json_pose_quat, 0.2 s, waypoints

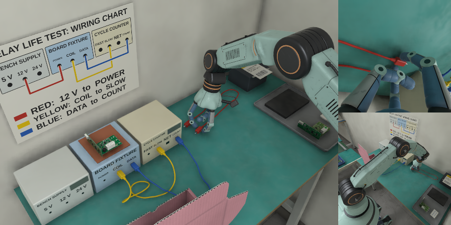R 592 -24 815, -4 25 -97, -16 95 25, 31, tips 0 29 102, 19 10 146, -18 11 147. Base. Camera -20 637 1681, 57 -48 -67, -64 -77 0
{"arm": {"position": [0.592, -0.024, 0.815], "rotation": [0.010, 0.084, -0.988, -0.127], "gripper": 0.031, "thumb": [0.000, 0.029, 0.102], "index": [0.019, 0.010, 0.146], "middle": [-0.018, 0.011, 0.147]}, "base": [0.000, 0.000, 0.000]}

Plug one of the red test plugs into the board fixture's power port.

{"arm": {"rotation": [0.011, 0.092, -0.988, -0.127], "gripper": 0.005, "thumb": [0.000, 0.028, 0.102], "index": [-0.004, -0.002, 0.133], "middle": [0.004, -0.002, 0.134]}}
